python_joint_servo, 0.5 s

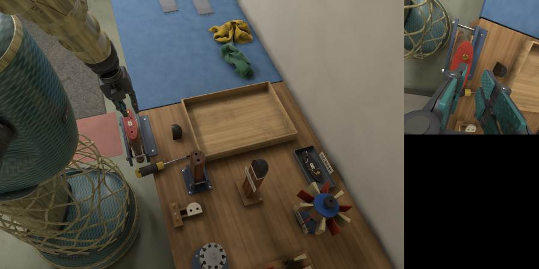R joints 153 3 55 143 114 32 4, 364 68 205, 16 4 -99, 95 28 17, 25. Torso joints 643. Base. Camera 549 -521 983, 5 53 -85, 100 -2 5
arm.servo_j([2.678, 0.046, 0.963, 2.501, 1.990, 0.558, 0.070])
arm.gripper.move(0.025)
torso.move(0.643)
base.move(0.000, 0.000, 0.000)

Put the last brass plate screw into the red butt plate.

arm.servo_j([2.713, 0.146, 0.803, 2.443, 1.771, 0.537, 0.047])
